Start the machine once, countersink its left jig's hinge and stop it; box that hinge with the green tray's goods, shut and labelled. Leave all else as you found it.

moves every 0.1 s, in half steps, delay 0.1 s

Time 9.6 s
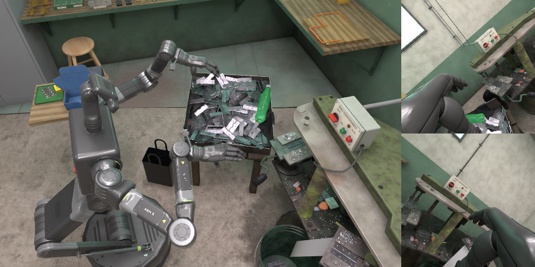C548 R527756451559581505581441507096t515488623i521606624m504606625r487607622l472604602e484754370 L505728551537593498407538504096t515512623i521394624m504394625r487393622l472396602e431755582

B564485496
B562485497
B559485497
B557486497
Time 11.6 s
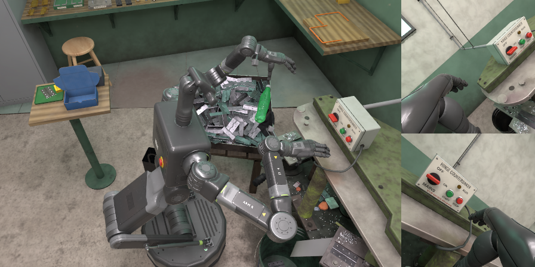C548 R607756453559581504581441505096t515488623i521606624m504606625r487607622l472604602e558754374 L588728554537593497407537507096t515512623i521394624m504394625r487393622l472396602e510755587

hold
hold
hold
hold
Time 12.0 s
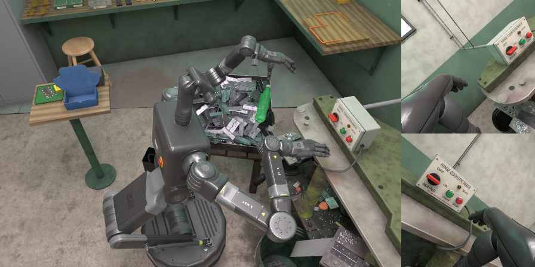C548 R606756453559581503581441505096t515488623i521606624m504606625r487607622l472604602e558754374 L588728554537593497408537507096t515512623i521394624m504394625r487393622l472396602e510755587

hold
hold
Lt507496501i500497499m500499500
Lt537474501i501491496m500491499r500496499
Lt557443487i503475486m500478495r499487495l497496497
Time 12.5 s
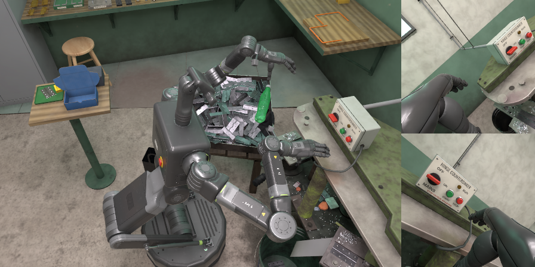C548 R606756453559581503581441505096t515488623i521606624m504606625r487607622l472604602e558754374 L588728554537593497408537507096t521509624i521392624m504393625r487393622l472396602e510755587

Lt548419466i505470479m500462483r497472485l494491493
Lt507415454i504474478m500466480r496470480l490484486
Lt484442465m501480484r496480485l491484485
Lt480471483i501495495m501492492r498491492l495493493
